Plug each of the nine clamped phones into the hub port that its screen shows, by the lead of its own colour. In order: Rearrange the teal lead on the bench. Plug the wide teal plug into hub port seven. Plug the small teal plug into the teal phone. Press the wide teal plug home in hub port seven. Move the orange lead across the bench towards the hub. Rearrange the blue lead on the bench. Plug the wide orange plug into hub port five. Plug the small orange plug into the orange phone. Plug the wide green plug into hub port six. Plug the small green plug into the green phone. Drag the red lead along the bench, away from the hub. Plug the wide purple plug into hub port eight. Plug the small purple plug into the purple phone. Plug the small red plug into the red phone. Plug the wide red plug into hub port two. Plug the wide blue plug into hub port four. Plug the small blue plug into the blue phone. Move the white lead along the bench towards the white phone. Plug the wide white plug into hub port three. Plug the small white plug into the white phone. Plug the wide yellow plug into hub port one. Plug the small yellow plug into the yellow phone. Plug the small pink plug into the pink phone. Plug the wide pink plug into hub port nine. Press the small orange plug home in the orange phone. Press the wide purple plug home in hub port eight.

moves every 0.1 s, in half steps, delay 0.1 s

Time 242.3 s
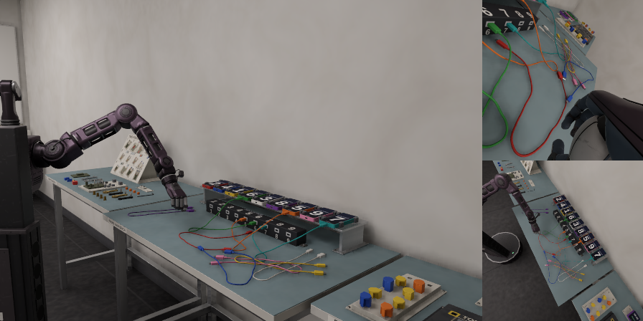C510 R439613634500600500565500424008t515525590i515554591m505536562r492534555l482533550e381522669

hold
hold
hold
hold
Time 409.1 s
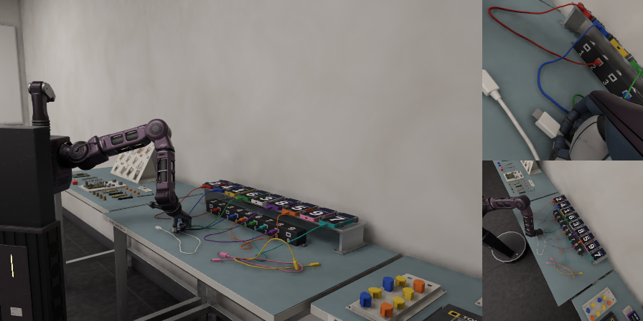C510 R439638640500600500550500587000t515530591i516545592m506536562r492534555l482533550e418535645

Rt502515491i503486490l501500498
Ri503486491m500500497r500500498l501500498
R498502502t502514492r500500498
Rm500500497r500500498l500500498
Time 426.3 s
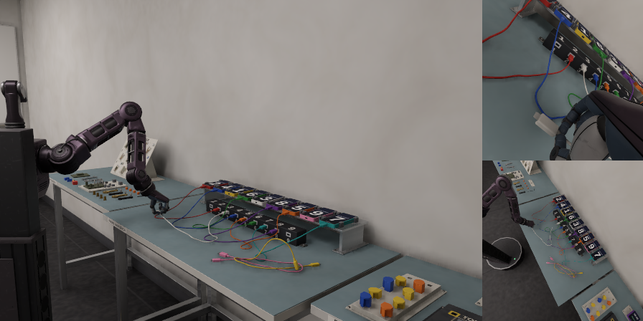C510 R417620650499600499593501536000t515532590i516544591m506538553r492535548l482534543e382517665

R496468520498556500500e433470534
R494468519498556500500
R494470517496552501500
R496474514496546501500
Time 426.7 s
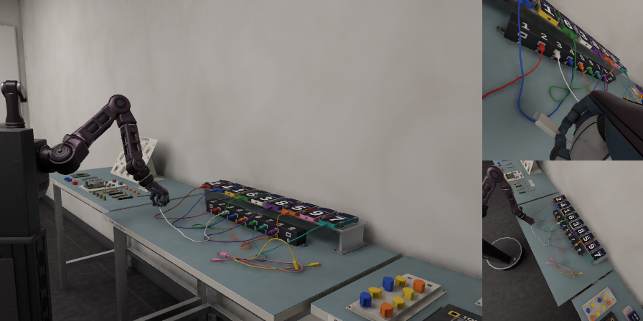C510 R416614654498600498600502495000t515532590i516544591m506538553r492535548l482534543e367512672

R497478512498538500500
R497488508500522500500
R498496502
hold
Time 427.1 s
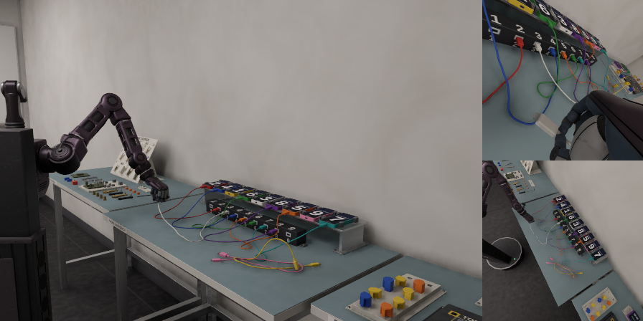C510 R416611656497600498597502477000t515532590i516544591m506538553r492535548l482534543e361511675

hold
hold
hold
B500498500
B497491500
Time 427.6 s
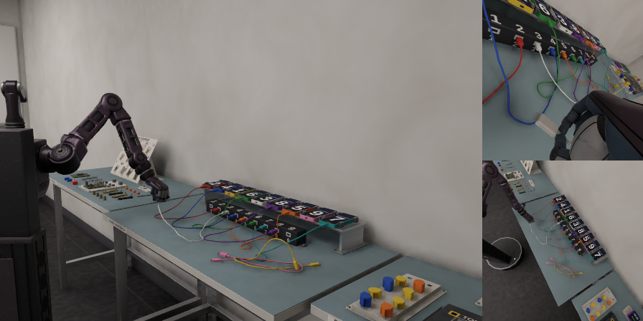C510 R416611656497600498597502478000t515532590i516544591m506538553r492535548l482534543e361511675

B494481500
B491470500
B488462500
B485454500
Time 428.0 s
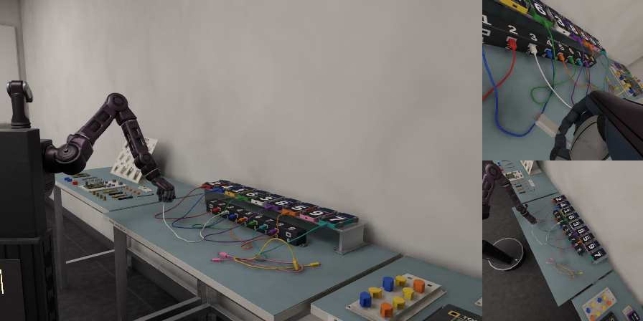C510 R428611653497600498597502478000t515532590i516544591m506538553r492535548l482534543e373511672

B484449500
B483445500
B482443500
B482442500
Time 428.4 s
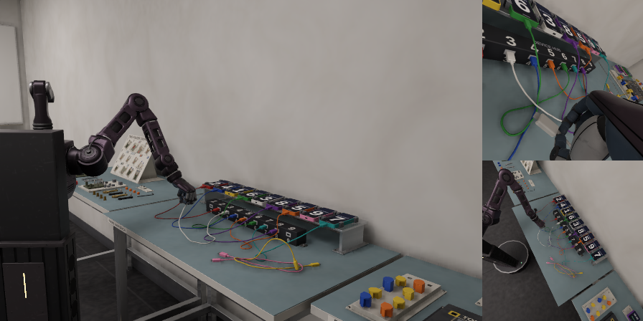C510 R452611647497600498597503478000t515532590i516544591m506538553r492535548l482534543e397511666

B482443500
B483446500
B485450500
B487457500
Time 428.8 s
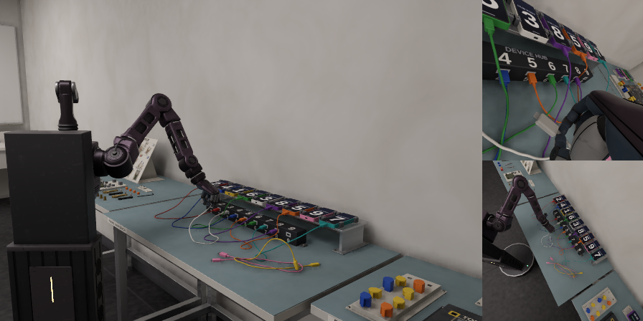C510 R476611641497600498597503478000t515532590i516544591m506538553r492535548l482534543e420511660

B489465500
B492474500
B495483500
R496498501
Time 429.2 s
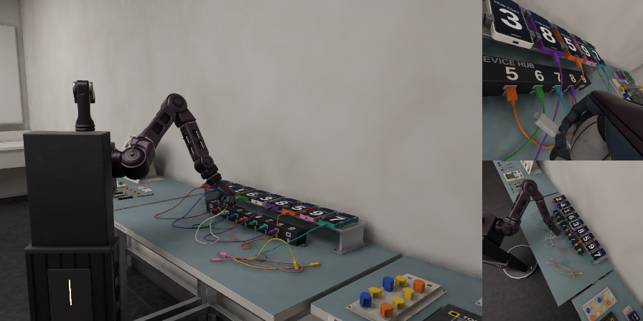C510 R488611638497600498597503478000t515532590i516544591m506538553r492535548l482534543e432511657

hold
hold
hold
hold
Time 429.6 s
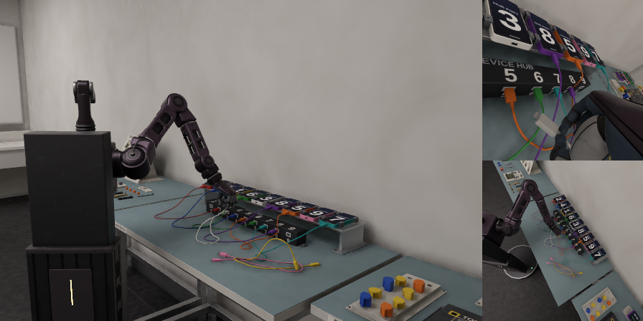C510 R487611638497600498597502478000t515532590i516544591m506538553r492535548l482534543e432511657

R505498507500516500500
R506494515498532500500
R507494523496542500500
R513494528496548500500
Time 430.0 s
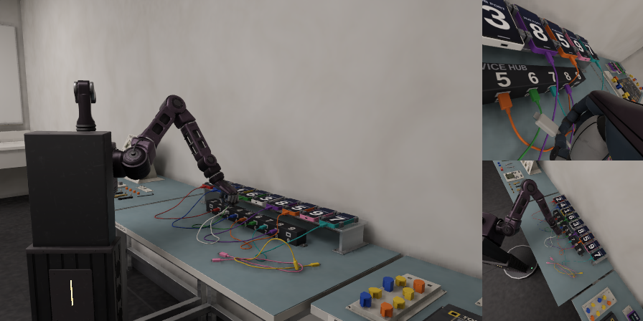C510 R489610641497600497591502459000t515532590i516544591m506538553r492535548l482534543e428514661

R516494530496550501500
R520496533498552502500
R529504540498550500500
R537510547496542500500
